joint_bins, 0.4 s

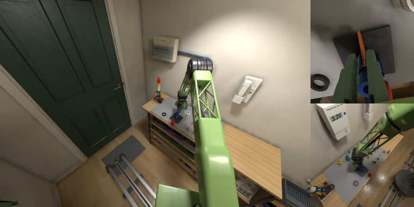R joints -6 59 91 0 31 38, 944 98 86, 0 0 -100, -52 -85 0, 14. Torso joints 819. Base. Camera 24 210 931, 76 14 -63, 18 -98 0

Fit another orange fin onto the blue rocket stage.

133 109 158 128 117 123 44 128 128 128 128
